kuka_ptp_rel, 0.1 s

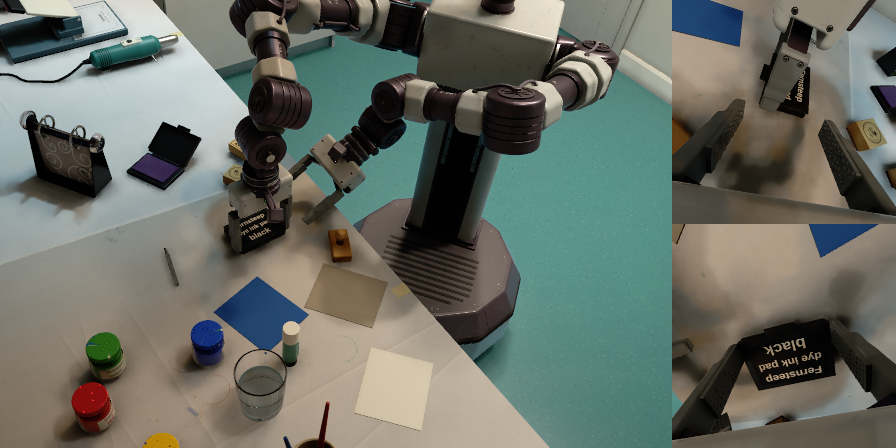R joints 119 33 -127 81 -73 26 -102, 573 -296 784, 0 0 -100, 83 -55 0, 97. L joints 104 -15 -101 102 -59 -46 -7, 492 -261 806, 65 -53 -54, -55 -82 14, 84. Torso joints 488. Camera 1373 65 1755, -66 -18 -73, -33 94 7

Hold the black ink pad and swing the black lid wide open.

R: GRIP(88.6)
L: PTP_REL {A1 -0.63, A2 -0.26, A3 -0.78, A4 -2.38, A5 2.46, A6 0.74, A7 -2.70}
